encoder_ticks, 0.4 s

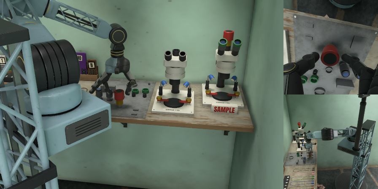R joints -82 73 -69 114 -99 -64 19, 559 326 87, 0 0 -100, -71 71 0, 58, tips 0 -42 176, 30 125 157, 0 39 178, -30 124 158. Torso joints 605. Base. Camera -305 -753 717, 62 66 -43, 73 -69 -1
1112,2873,1262,3341,924,1316,2262,58,0,-42,176,30,125,157,0,39,178,-30,124,158,605,0,0,2048

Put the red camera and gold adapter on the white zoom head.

1112,2874,1264,3343,927,1318,2259,57,0,-41,176,30,125,156,0,38,178,-30,125,157,605,0,0,2048
